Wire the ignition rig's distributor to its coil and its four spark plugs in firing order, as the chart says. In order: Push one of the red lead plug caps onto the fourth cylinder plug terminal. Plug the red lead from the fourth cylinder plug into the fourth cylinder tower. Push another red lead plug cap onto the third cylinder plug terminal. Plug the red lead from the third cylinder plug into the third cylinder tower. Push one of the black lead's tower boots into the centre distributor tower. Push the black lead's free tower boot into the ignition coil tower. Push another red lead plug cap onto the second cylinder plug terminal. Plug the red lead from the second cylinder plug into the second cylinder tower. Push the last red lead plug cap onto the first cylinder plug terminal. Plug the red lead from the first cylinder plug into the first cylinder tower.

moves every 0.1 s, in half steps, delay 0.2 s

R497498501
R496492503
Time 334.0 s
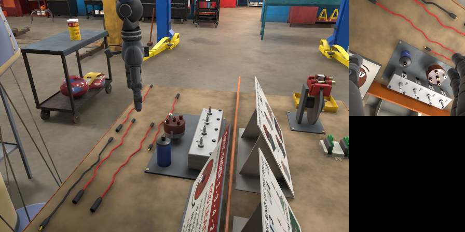C529 R465594463499600500478500598152t500408677i515590678m485590678e438492362

R496478503e497486496
R496464503e497468496
R496450503e497460496
R496444503e497458494
R497448501e496458495
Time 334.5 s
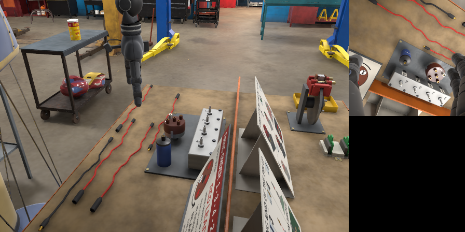C529 R465587463499600500478500598152t500408677i515590678m485590678e437486362

R497458501e497464496
R496460503e497464496
R498458504e497464496
R498462504e498468495
R497472501e498470495
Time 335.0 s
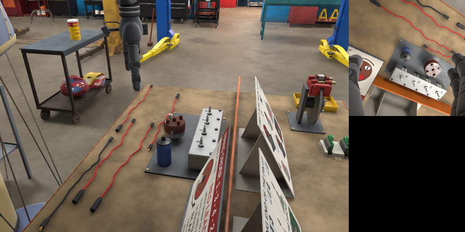C529 R465575463499600500478500598152t500408677i515590678m485590678e437474362

R497486501
R496494503
hold
hold
hold
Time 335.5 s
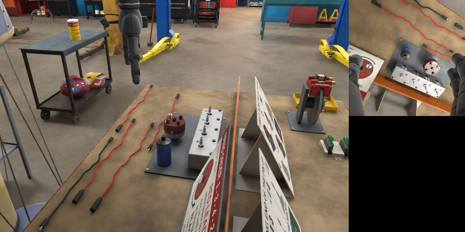C529 R465572463499600500478500598152t500408677i515590678m485590678e438470362

hold
B501504501
B502512503
B503520504
B504528506
B506537509
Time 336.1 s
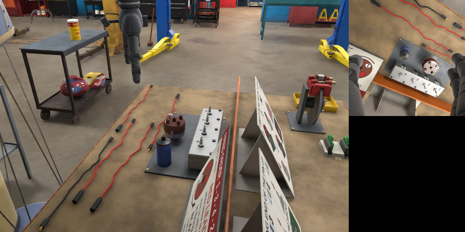C529 R465572466499600500478500597152t500408677i515590678m485590678e439470368

B507545511
B507551512
B508556513
B509560514
B510564515
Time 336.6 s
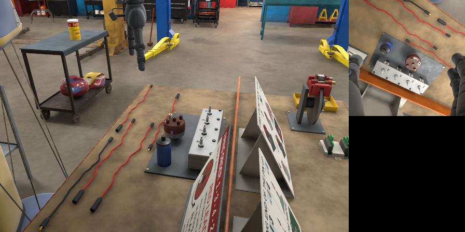C529 R464572498499600500474500597152t500408677i515590678m485590678e442470400

B510567516
B510567516
B510569516
B510568515
B509565515
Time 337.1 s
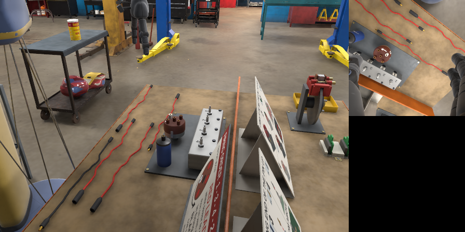C529 R461572544499600500468500595152t500408677i515590678m485590678e444470445

B509560514
B508555513
B507550512
B507543510
B506535508
